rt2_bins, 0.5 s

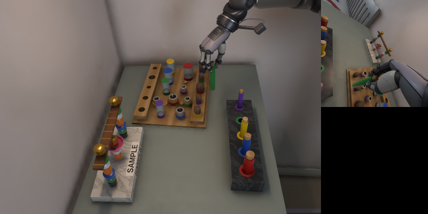R 423 -269 189, 1 0 -100, 86 51 0, 9, tips 13 28 104, 20 50 105, 5 50 105, -8 36 47. Base. Camera 498 424 687, 10 -72 -68, -99 -5 -10

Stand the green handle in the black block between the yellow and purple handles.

0 83 178 109 129 128 193 255 127 126 129 128 128 128 128 128 128 128 128 128 128 128 128
